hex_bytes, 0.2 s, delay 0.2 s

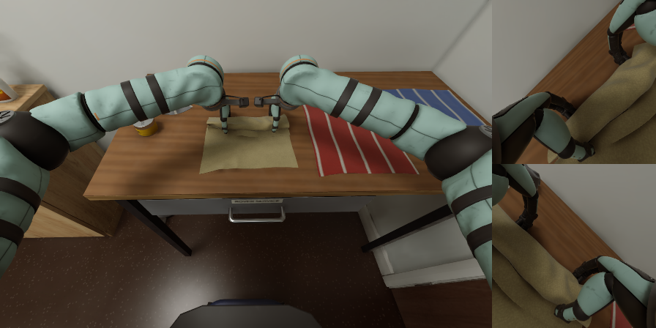R 82 391 439, -7 100 -7, -1 7 100, 48, tips 13 11 105, 17 70 105, 3 73 105. L -58 391 436, 7 99 -7, 0 -7 -100, 52, tips 13 -8 104, 18 -73 105, 3 -72 105. Base. Head 0 39. Camera 525, 0 81 59, 100 0 0

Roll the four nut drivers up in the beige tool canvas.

8007E28018157FD801A927F682A7F28007C77F48007D37F480082380E7EA8007FEA697F67C47FF8008397F480082F800800800800800800
